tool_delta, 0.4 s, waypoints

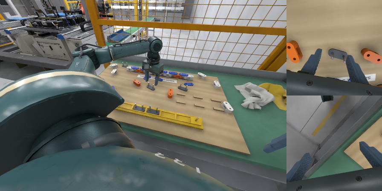R 366 281 49, 0 100 0, -64 0 77, 110. L 50 367 503, -1 100 0, -80 0 60, 56. Base. Head 50 44. Camera 459, 0 69 72, 100 0 0

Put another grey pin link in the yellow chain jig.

L472521517500499507500 B500500500
